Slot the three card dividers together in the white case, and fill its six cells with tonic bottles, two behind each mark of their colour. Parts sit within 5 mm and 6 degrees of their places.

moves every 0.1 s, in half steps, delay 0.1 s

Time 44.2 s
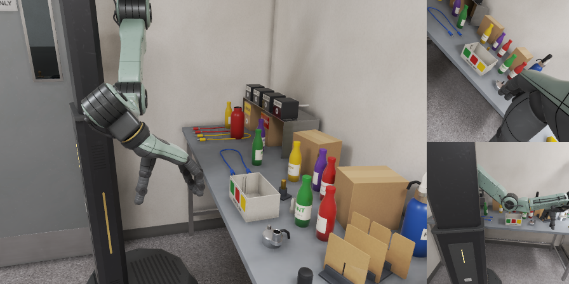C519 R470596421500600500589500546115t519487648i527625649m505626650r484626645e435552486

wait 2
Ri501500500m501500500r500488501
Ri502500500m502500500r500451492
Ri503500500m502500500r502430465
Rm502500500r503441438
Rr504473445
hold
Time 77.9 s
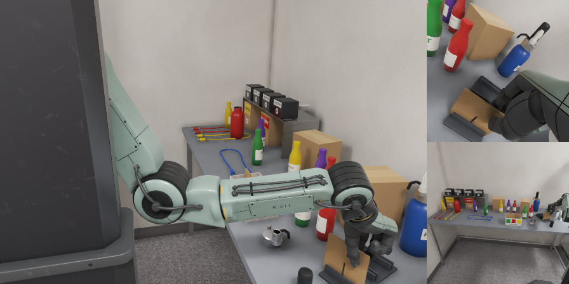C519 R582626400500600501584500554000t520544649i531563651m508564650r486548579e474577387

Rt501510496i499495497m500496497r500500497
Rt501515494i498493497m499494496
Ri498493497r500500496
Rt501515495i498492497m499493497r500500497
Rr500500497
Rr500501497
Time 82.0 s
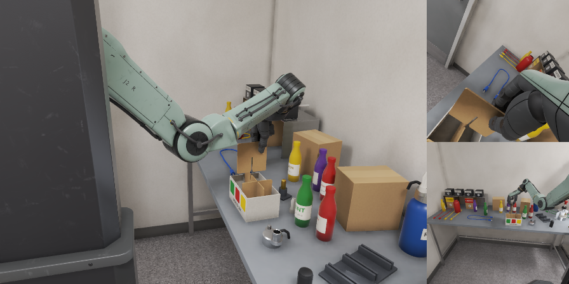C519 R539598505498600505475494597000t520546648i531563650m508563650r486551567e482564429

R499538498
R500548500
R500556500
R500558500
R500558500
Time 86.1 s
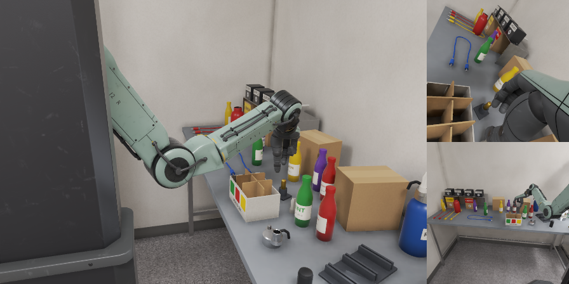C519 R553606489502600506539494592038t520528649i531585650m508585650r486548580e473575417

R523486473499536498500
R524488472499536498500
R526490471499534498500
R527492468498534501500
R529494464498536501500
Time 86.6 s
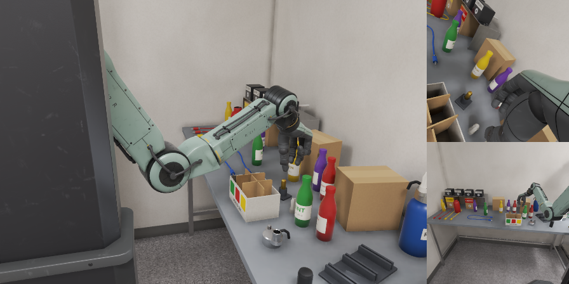C519 R561602480504600505570494571038t520528649i531585650m508585650r486548580e470576415

R531496460499536498500
R529500461499532498500
R524504464499526498500
R517504472499516498500
R508502487
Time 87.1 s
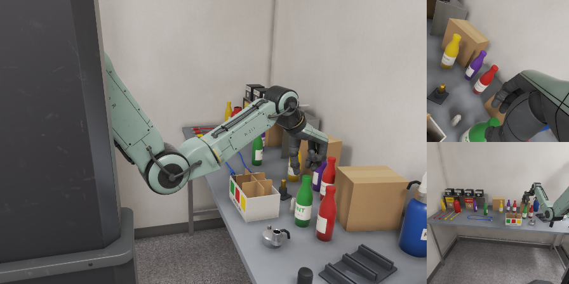C519 R569602470505600503588494547038t520528649i531585650m508585650r486548580e470577414

R503500498500502500500
hold
R498500501
hold
Rt500503500i500497500m500499500
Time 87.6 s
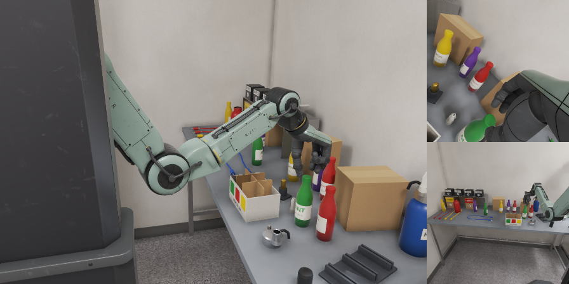C519 R570602469505600503589494545038t520528649i531585650m508585650r486548580e470577414

R500512500t500507500i500494500m500495500
R500526500i500493500
R500536500t500506500i500493500m500495500
R501538502t500505500i500493500m500495500
R501532502t500505500i500493500m500495500
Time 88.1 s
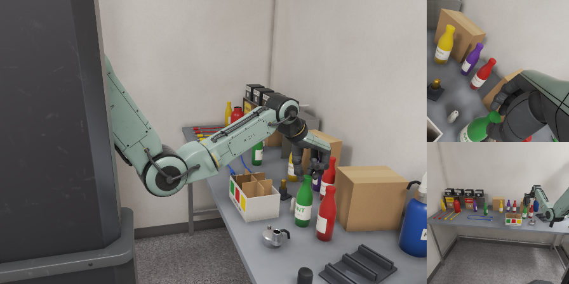C519 R570608469505600503589495546023t520535649i531577651m508579650r486548580e469578413

R500520500t500500499i500499499m500495499
R500512500t500505499i499496499m500499500
Rt501514496i498493498m500496498r500501498
Rt502523493i498488497m500492497r500500496
Rt502526491i498486495m499489495
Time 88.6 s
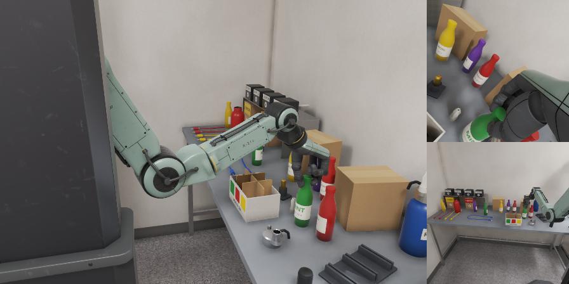C519 R570612469505600503589494546016t520539649i531573650m508575649r486549578e468578413

Rr500500496
Ri497486495r500500497
Rt503525491r500500497
Rr500501497
hold
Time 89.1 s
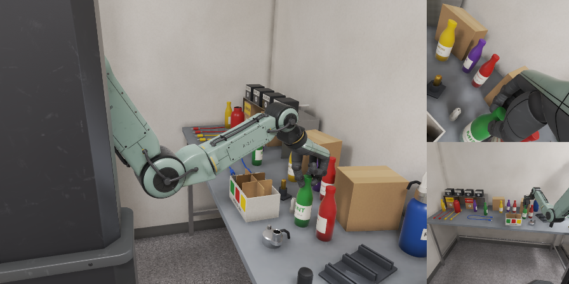C519 R570612469505600503589494546015t519539648i531572650m507574649r486548573e468578413

Rr500501497
R500498500
R500480500r500501497
R500456500
R495438503500498500500
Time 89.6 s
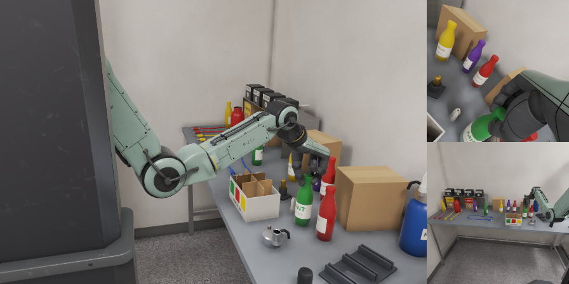C519 R570608469505600503589494545015t519539648i530572650m507574649r486550568e469578413

R487432509500496500500i498486495r500501499
R472424519500492500500
R458416531500488500500
R446418541500484500500
R438426548500480500500
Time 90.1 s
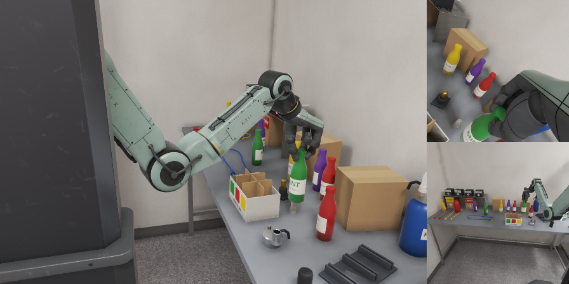C519 R561587476505600504584494553014t519539648i531572650m507574649r486551568e470576418

R433436552500480500500
R431444556500480500500
R429450559501478502500
R426456562499478503500
R422468564499480503500
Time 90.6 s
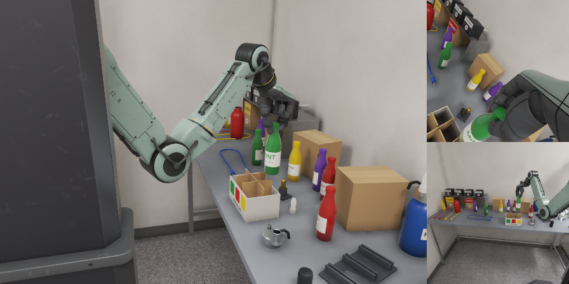C519 R544574490505600505573493568014t519539648i531572650m507574649r486551568e469574424

R421480565501480502500
R426504562501484502500
R435528553501488502500
R456540534501490502500
R478540514
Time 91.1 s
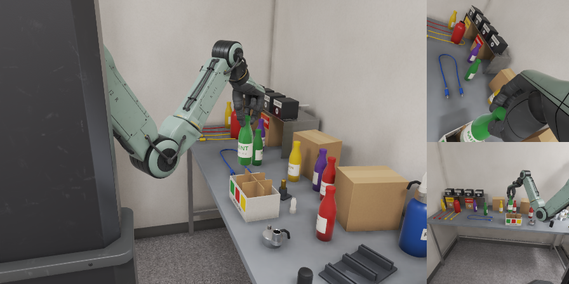C519 R524575506503600505562494578014t519539648i531572650m507574649r486551568e463575430

R495526503
R502508499500500500500
hold
R499496498
hold
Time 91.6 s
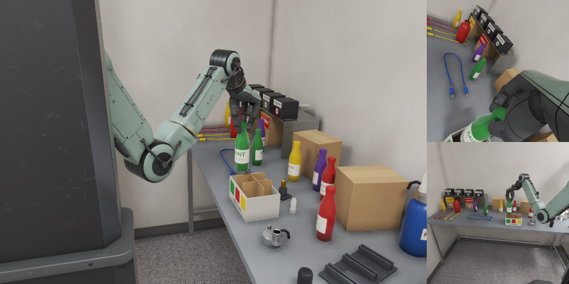C519 R523580507503600505561494579014t519539648i531572650m507574649r486551568e459577428

R499502498
R500508500
R500518500
R500526500
R497536499
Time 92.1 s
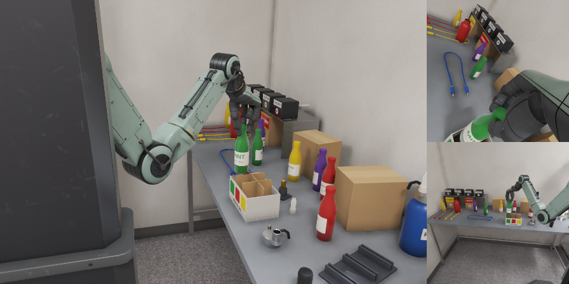C519 R523585507503600505561495579014t519539648i531572650m507574649r486551568e458578427

R497542499
R499550498
R499556498
R497556499501500497500
R497554499
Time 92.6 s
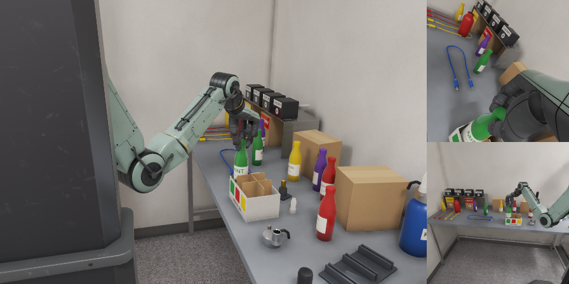C519 R523598507503600505561495579014t519539648i531572650m507574649r486551568e454581423

R497548499
R497540499
R500526500
R500516500
hold
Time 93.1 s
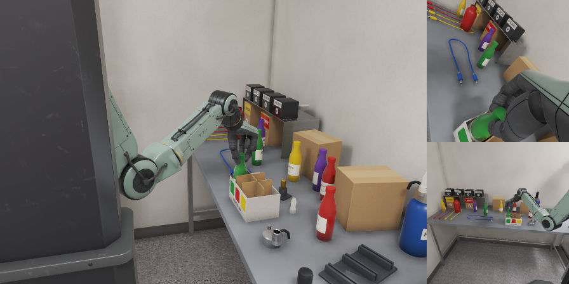C519 R522610507504600505561494579014t519539648i531572650m507574649r486551568e450583419

R499498498
hold
hold
Rt504524492
hold
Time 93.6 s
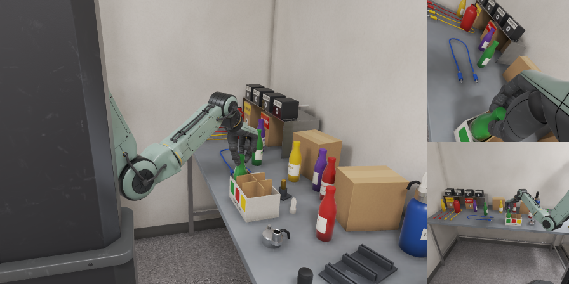C519 R522610507504600505561494579014t519539648i531572650m507574649r486551568e450583419

R500500500t502515495i498491497m500493497
R498504501t500503500i500498500m500499500
R498504501t500499500i500501500m500501500
hold
R499502498t500500499i500501499m500501499
Rt500500499i500501500m500501500
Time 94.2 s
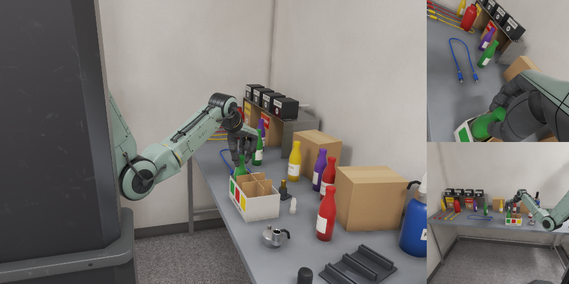C519 R522611508504600505561494579019t519537649i531574650m507576650r486551568e450583419

Rt500497500i500504500m500504500
Rt500492500i500510500m500509500r500498505
Rt501491500i499510500m501512500r500499506
R500498500m501507500r500499506
R500480500i500502500m501501501r500499507
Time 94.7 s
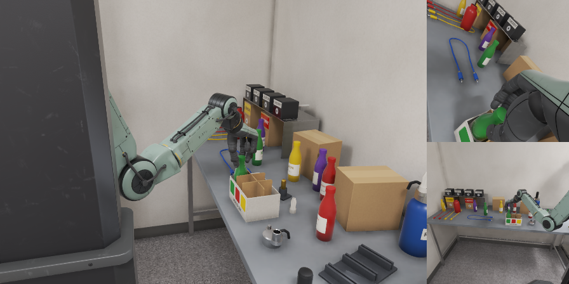C519 R522611507504600505561494579037t519529648i531584650m508587649r486550572e450583419

R500458500m500497501
R504448495500502500500m500498500r500499504
R513450487498504501500
R532450472500508500500r500500501
R551450454500512500500
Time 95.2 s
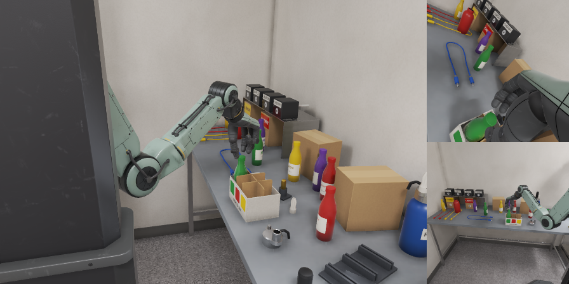C519 R524599505504600505563494577038t520528648i531585650m508585650r486548579e454582421

R562462442498516501500
R569476437498520501500
R569494434500522500500
R571506433500524500500
R571510433500524500500
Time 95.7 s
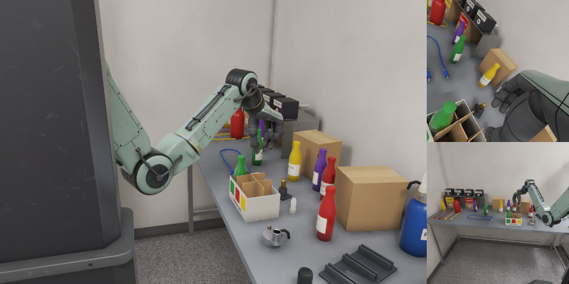C519 R543593488504600504576494565038t520528648i531585650m508585650r486549579e461580418

R571510433499526498500
R571512433499526498500
R572514435499524498500
R571516433498522501500
R569516434500522500500
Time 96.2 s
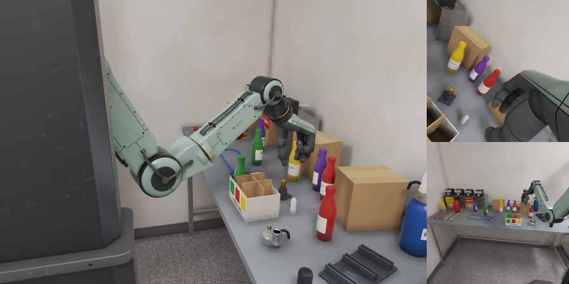C519 R563596470504600503589495545038t520528648i531585650m508585650r486549579e468578414

R569518434499520498500
R565520435499516498500
R551518447499512498500
R535514462499508498500
R518508481499504498500
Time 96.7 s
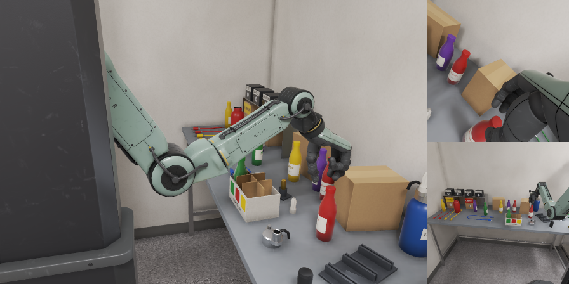C519 R579601454504600502595495531038t520528648i531585650m508585650r486549579e474576410

hold
R500500500
hold
R500502500i500498499m500499500
R500512500t500503500i500494499m500495500
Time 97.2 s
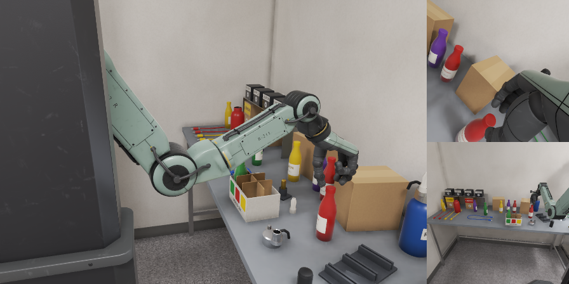C519 R582602451505600502595495530038t520528648i531585650m508585650r486549579e475575410

R501526502i500495500
R501536502t500503500m500495500
R500538500t500503500i500497500m500495500
R500530500i500495500m500495500
R500520500t500503500m500495500
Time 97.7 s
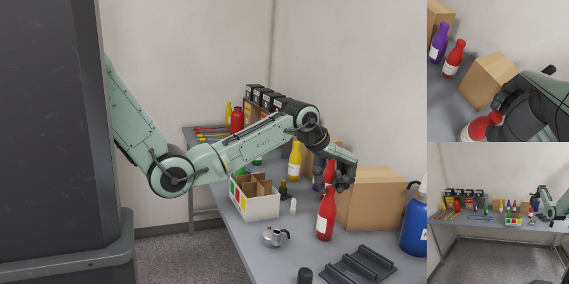C519 R582609451505600502595495530029t520531648i531579650m508579650r486549579e474576409

R500508500t500503500i500496500m500495500
R500502500t500503500i500495500m500495500
Rt499503500i500495500m500501500
Rt499504500i500495500
Rt500507499i499497499m500496499r500500499
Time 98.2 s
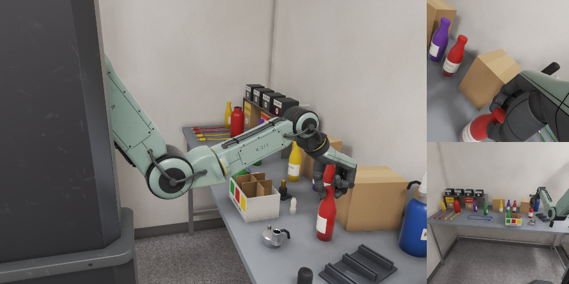C519 R582612451505600502595495530019t520534648i531572650m508573650r486549579e473576409

Rt502514496i498494497m499491497r500500496
Ri498493497
Rt502515495i498492497m499492497r500500496
Rt502515495r500500497
Rt502517495i498490497m500491497r500500497
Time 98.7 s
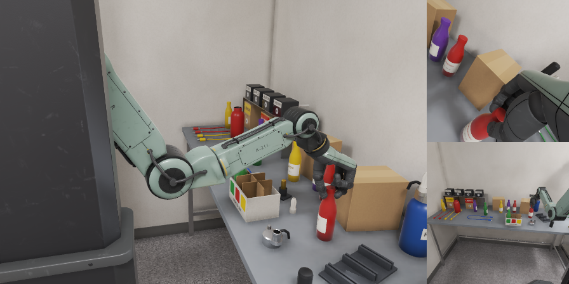C519 R582612452505600502595495530015t520537648i531572650m507572650r486549575e473577409

R500496500m500490496r500501497
R500478500t502518495r500501497
R500456500i499490496r500501497
R495442503t502521494i498488496m500489496r500501497
R488442508500498500500t502524492m500488495
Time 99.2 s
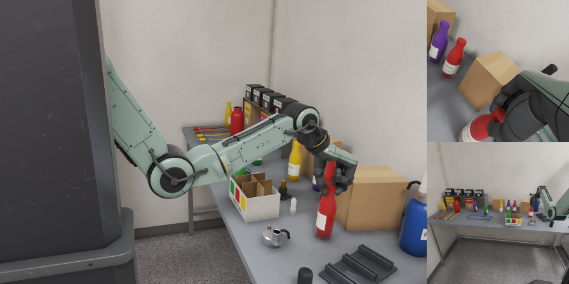C519 R582608452505600502595495530015t520537648i531571650m508571650r486550570e474576409

R471438522500492500500r500501498
R456432534500488500500t502523492i498488495r500501499
R445432544500486500500
R438432548501482502500
R432436550499478503500
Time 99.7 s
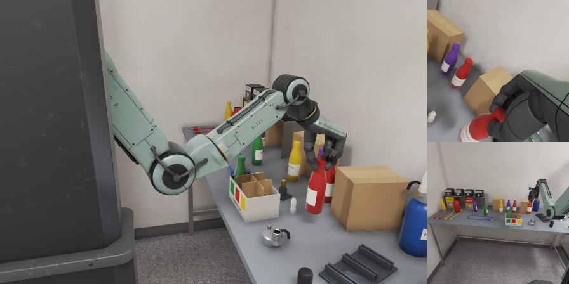C519 R573591459506600502593494537015t520537648i531571650m509571650r486551568e473576412

R431442551498478501500
R430448554501478502500
R427452556501476502500
R424458558501476502500
R422464559501478502500
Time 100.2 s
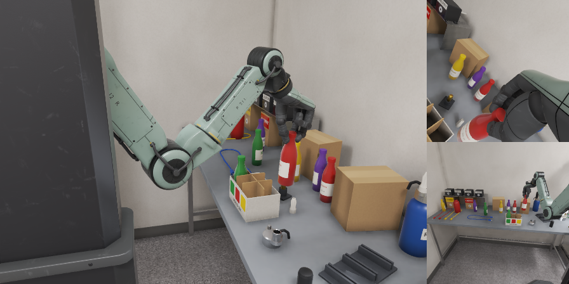C519 R554576473505600503583494556015t520537648i531571650m509571650r486551568e471575418

R420474561501480502500
R419486559498480501500
R426512554498482501500
R437534547501486502500
R460542529
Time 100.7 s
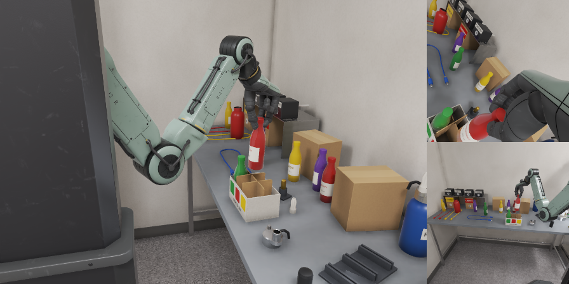C519 R532572489505600503571495571015t520537648i531571650m509571650r486551568e464577424

R482538512501496502500
R496522501
R499506498
hold
hold
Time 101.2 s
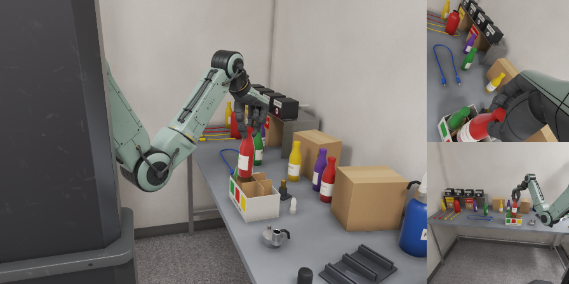C519 R527580493503600504568495573015t520537648i531571650m509571650r486551568e459580422

hold
R503500498
R507504496
R507506496
R502508496
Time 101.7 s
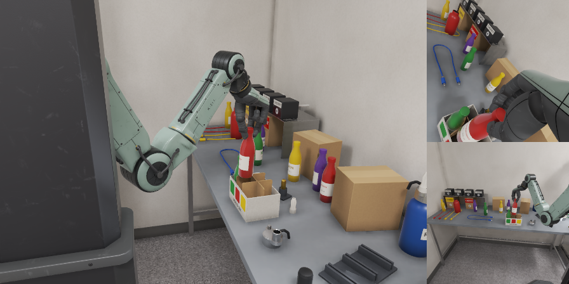C519 R528581493503600504568495573015t520537648i531571650m509571650r486551568e459580422

R501516497
R500526500
R498536501
R498544501499500498500i498489496m499487493
R497550502498500497500
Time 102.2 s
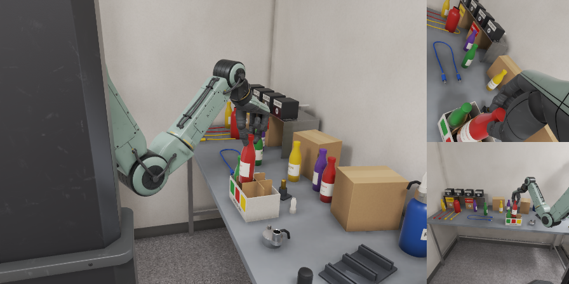C519 R528588493503600504568495573015t520537648i531571650m509571650r486551568e456581419

R493558504498500497500
R492558506498500497500
R493554504495500496500
R498544504
R498536501
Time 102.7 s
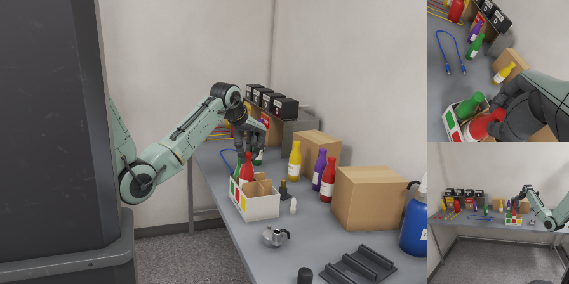C519 R527605494506600500568496574015t520537648i531571650m509571650r486551568e449585415

R499524498
R499512498
R500504500
hold
hold
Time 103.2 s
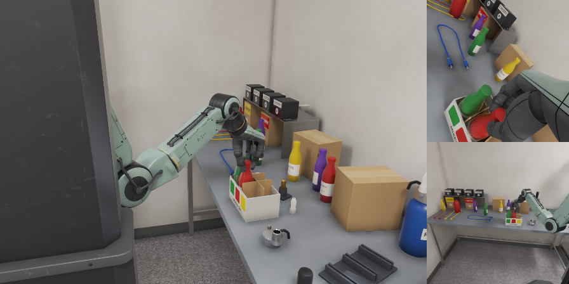C519 R527610494506600500568496574015t520537648i531571650m509571650r486551568e448585414

R499504498t501517495i498492498m499490496
R498506497t500506498i499497499m500497498
Rt500499500i500500499m500501500
Ri500501500
Rm500501500
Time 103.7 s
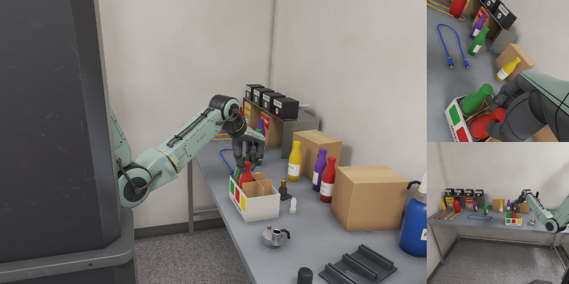C519 R527611494507600500568495574017t520536648i531572650m509572650r486551568e447585413

Rt500499500i500501500m500501500
Rt500497500i500502500m500503500
Rt500493500i500508500m500509500r500499503
Rt500491500i500513499m500513499r500498507
Rt499494500i499509500m500509500r500497508
Rt499498500m500503500r500498508
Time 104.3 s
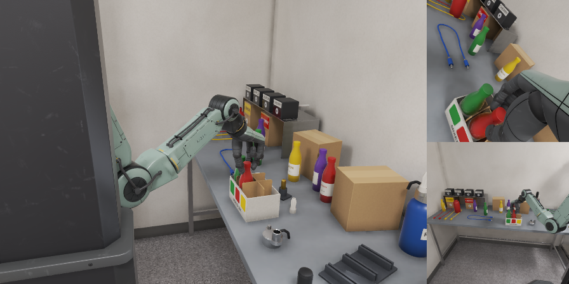C519 R527611494506600500568496574037t520528648i531583649m509584650r486550572e447585413

R498490501
R498468501r500500503
R497450502
R488442508500498500500
R470444520501492502500r500500501
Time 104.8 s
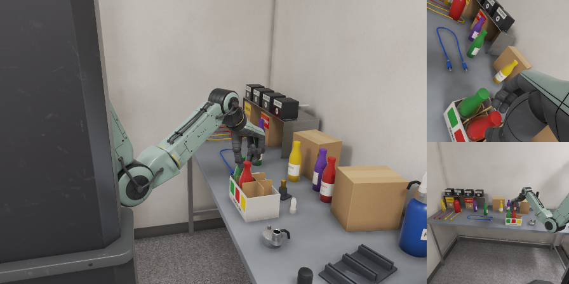C519 R526603494507600500568495574039t519527648i531585650m509585650r486548579e449584416

R446454538501488502500
R430470549500486500500
R423488554500486500500
R428502548499488503500
R445506537501490502500
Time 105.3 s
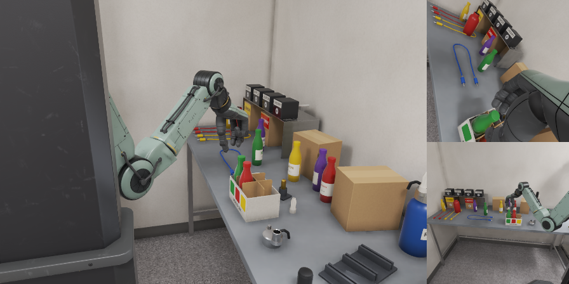C519 R511595505507600501559495580039t519527648i531585650m509585650r486548580e447584420

R465506523
R485502510501498502500
hold
hold
hold
